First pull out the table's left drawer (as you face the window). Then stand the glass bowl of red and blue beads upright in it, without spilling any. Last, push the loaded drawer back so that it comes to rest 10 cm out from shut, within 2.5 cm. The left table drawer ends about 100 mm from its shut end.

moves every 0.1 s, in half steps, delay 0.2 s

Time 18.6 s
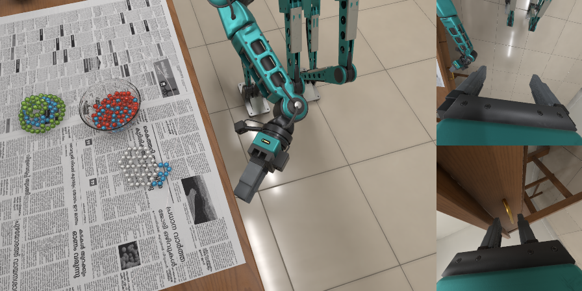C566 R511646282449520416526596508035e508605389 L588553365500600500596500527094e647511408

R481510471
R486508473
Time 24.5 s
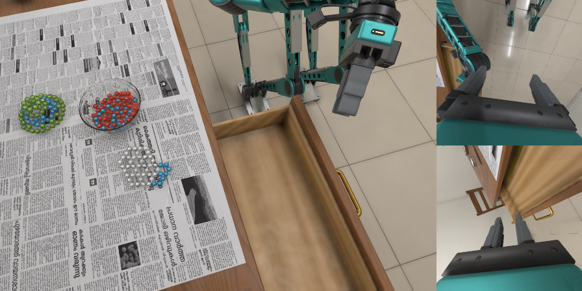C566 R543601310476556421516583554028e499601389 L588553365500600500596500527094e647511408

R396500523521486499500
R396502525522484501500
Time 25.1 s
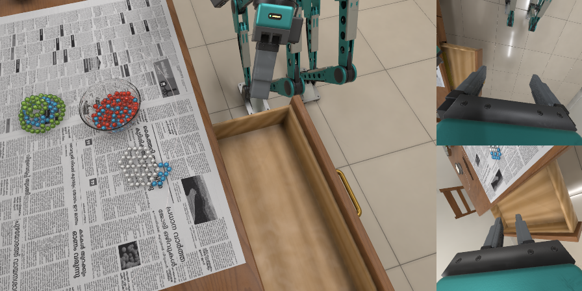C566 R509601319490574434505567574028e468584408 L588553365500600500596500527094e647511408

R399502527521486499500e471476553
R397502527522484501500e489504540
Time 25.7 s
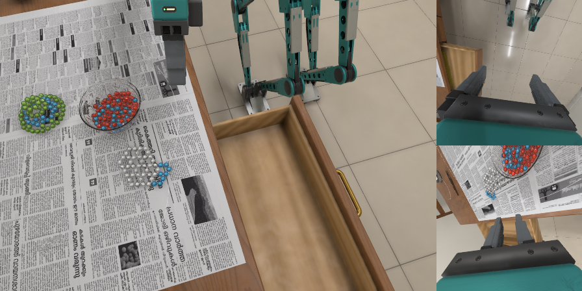C566 R477601327501587451491549587028e460579422 L588553365500600500596500527094e647511408

R397514532522484502500
R398518531522486502500
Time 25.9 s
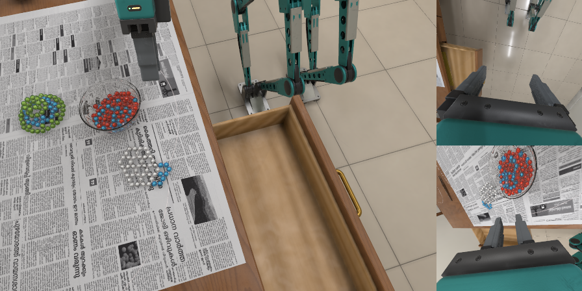C566 R463602332505592460484540590028e459578422 L588553365500600500596500527094e647511408

R414522527518490502500
R439522520511494500500
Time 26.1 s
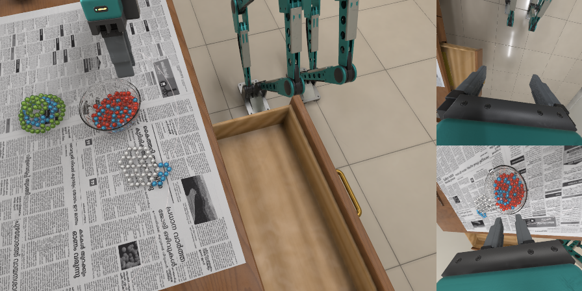C566 R454604334506594466480534592028e459575422 L588553365500600500596500527094e647511408

R466516512
R487506505503500501500
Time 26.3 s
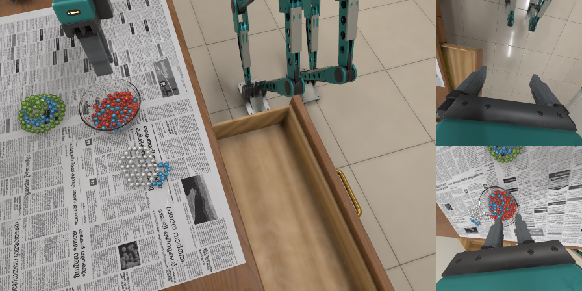C566 R444606337508596472476529593028e458573421 L588553365500600500596500527094e647511408

hold
hold
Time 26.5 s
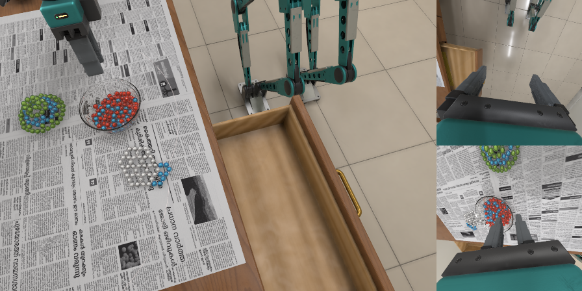C566 R443607338508596473476528593028e458573421 L588553365500600500596500527094e647511408

R506514498
R513530495
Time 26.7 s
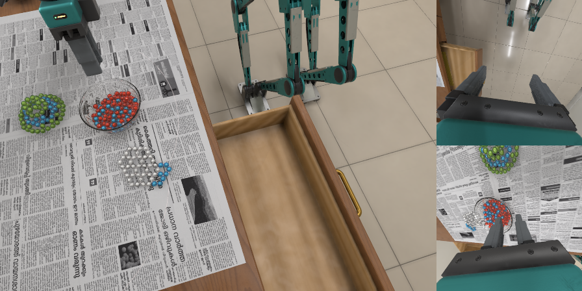C566 R443607338507596473476528593028e458573421 L588553365500600500596500527094e647511408

R513538495
R511538494
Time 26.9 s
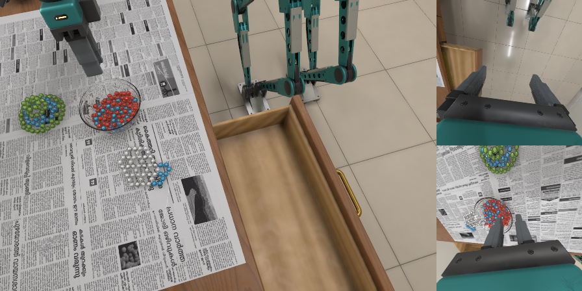C566 R444609338507596473476528593028e459574421 L588553365500600500596500527094e647511408

R506534493
R502526493500500500492
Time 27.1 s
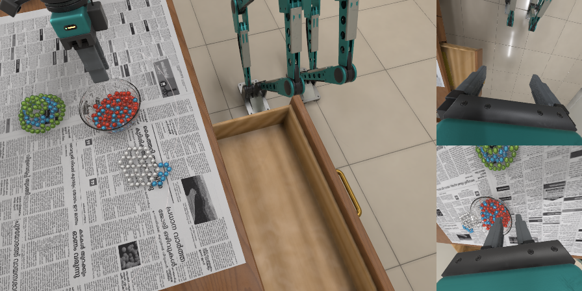C566 R445614337507596473476528593028e459576421 L588553365500600500596500527094e647511408

R502520495
R503518497
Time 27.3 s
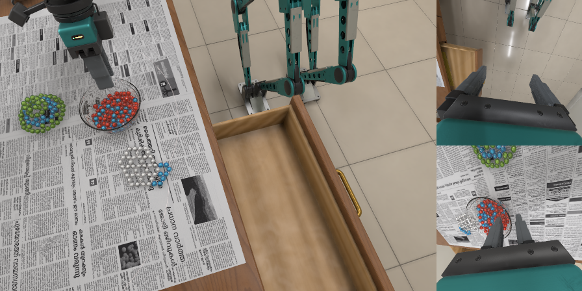C566 R445618336507596474476527593028e459576421 L588553365500600500596500527094e647511408

R499512498
hold
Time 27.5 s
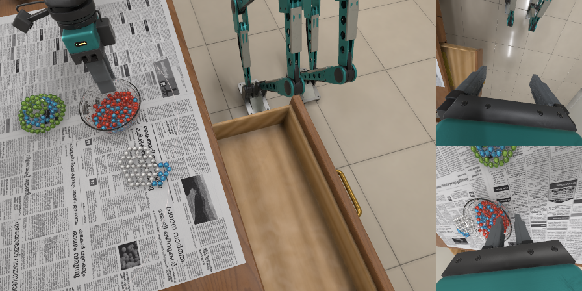C566 R446620336507596474476527593020e460577421 L588553365500600500596500527094e647511408

hold
R502500499500500500480
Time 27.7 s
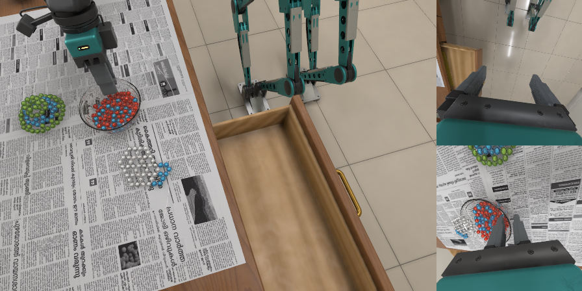C566 R446620336507596474476527593020e460577421 L588553365500600500596500527094e647511408

hold
hold
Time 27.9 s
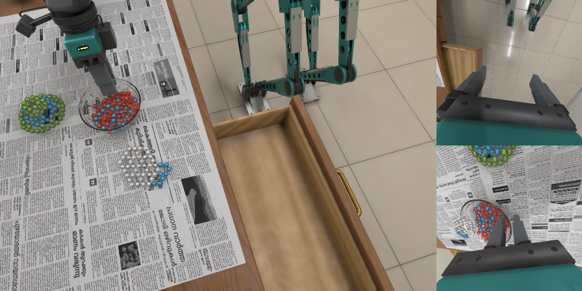C566 R446620336507596474476527593012e460577421 L588553365500600500596500527094e647511408

hold
hold
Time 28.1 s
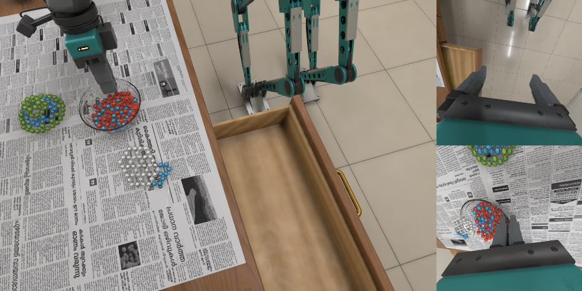C566 R446620335507596473476527593005e460577421 L588553365500600500596500527094e647511408

hold
R508470499
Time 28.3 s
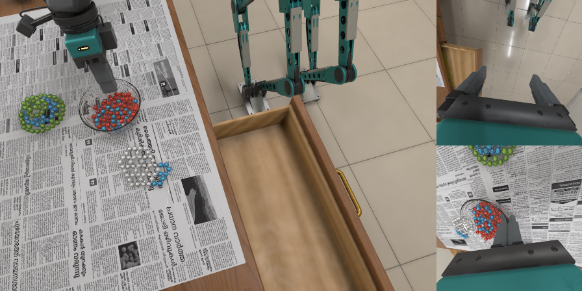C566 R446620335507596473476528593004e460577421 L588553365500600500596500527094e647511408

R516444496
R513454495
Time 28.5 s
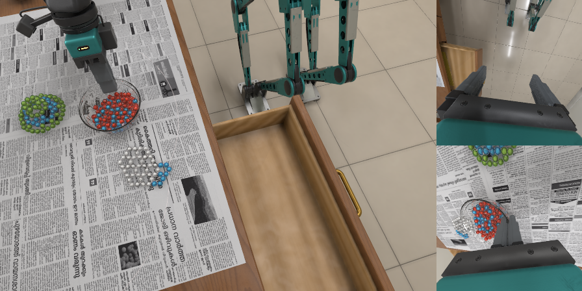C566 R446618336507596474476527593004e459576421 L588554365500600500596500527094e647511408

R506484498
hold
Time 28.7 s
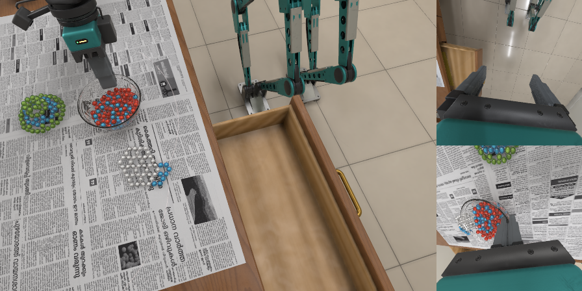C566 R448613335507596474476527593004e459574420 L588553365500600500596500527094e647511408

hold
hold
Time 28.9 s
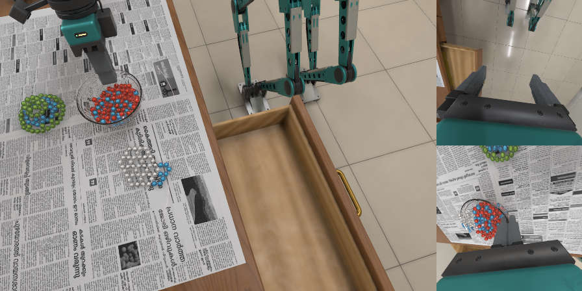C566 R448613335507596474476527593004e459574420 L588553365500600500596500527094e647511408

R500498500498500501500
R523496494
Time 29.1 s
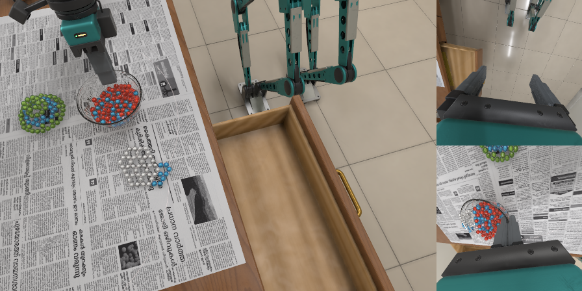C566 R448613335507596474476527593004e459574420 L588553365500600500596500527094e647511408

R565494480e498486494
R571492478
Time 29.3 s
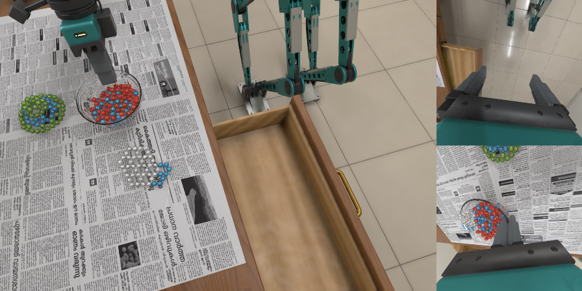C566 R449613335507596474476527593004e459574420 L588553365500600500596500527094e647511408

R537494491
hold
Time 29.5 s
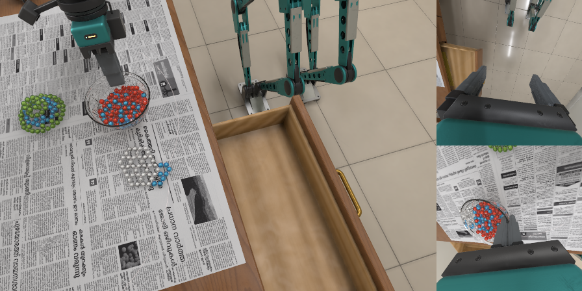C566 R457612332506596474476527593004e459572419 L588553365500600500596500527094e647511408

R500500500
hold
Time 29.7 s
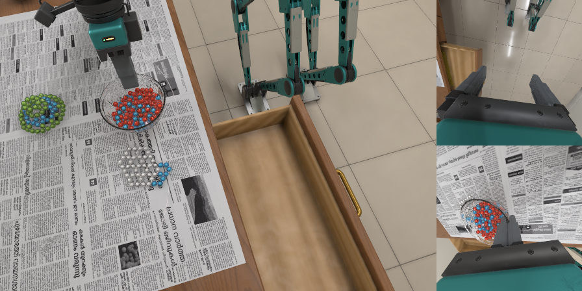C566 R460612332507596474476527593004e459572419 L588553365500600500596500527094e647511408

R524498491
R568498477
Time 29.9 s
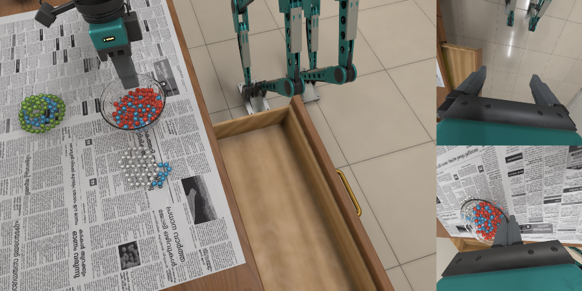C566 R460612332507596474476527593004e459572419 L588553365500600500596500527094e647511408

R573496477
R535496491
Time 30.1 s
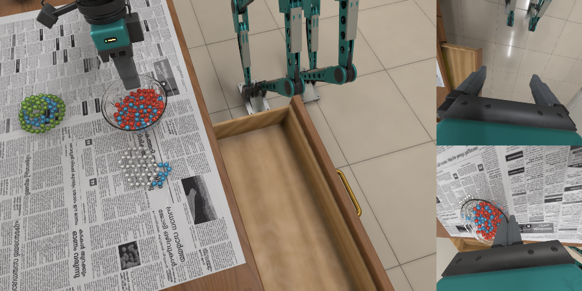C566 R467612329507596474476527593004e459568416 L588553365500600500596500527094e647511408

hold
hold
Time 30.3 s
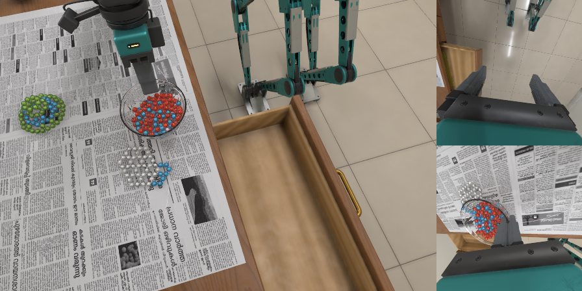C566 R471612328506596474476527593004e459567415 L588553365500600500596500527094e647511408

hold
R534498489e505500485
